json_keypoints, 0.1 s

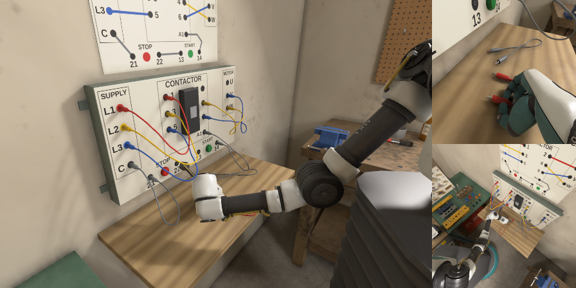R 536 -359 -2, 42 -26 -87, -52 -85 0, 0, tips 18 35 106, 19 57 107, 6 44 64, -10 41 57, -21 40 52. Base. Camera 395 349 549, 11 -91 -41, -99 -11 -2
{"arm": {"points": [485.1, -328.2, 102.1, 541.3, -350.3, -2.1, 530.8, -367.5, -2.2], "thumb": [17.9, 35.2, 105.7], "index": [18.6, 56.6, 107.0], "middle": [6.2, 44.0, 64.2], "ring": [-9.5, 40.9, 57.3], "little": [-21.2, 40.2, 52.0]}, "base": [0.0, 0.0, 0.000]}

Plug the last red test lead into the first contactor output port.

{"arm": {"points": [473.3, -320.3, 114.1, 529.5, -342.7, 10.0, 519.1, -359.7, 10.0], "thumb": [18.9, 43.2, 101.7], "index": [20.6, 48.6, 103.0], "middle": [6.2, 44.7, 63.4], "ring": [-10.5, 41.8, 56.6], "little": [-21.1, 40.9, 51.0]}, "base": [0.0, -0.1, 0.000]}
